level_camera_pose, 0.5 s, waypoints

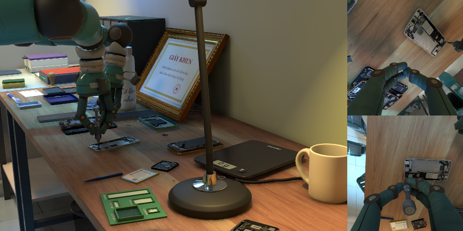R -204 326 1172, 1 100 0, 73 -1 68, 4, tips 0 -11 145, 12 10 146, -12 11 145. L -202 335 1324, -20 95 -24, -33 -29 -90, 0, tips 0 4 144, 12 -3 146, -12 -4 146. Base. Camera 391, -1 25 97, 100 2 0
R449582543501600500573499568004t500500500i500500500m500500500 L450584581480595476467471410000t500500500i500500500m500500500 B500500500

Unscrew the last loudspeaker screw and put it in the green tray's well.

R449582542500600500493500600000t500520489i500483492m500483492 Lt500500499i500501500
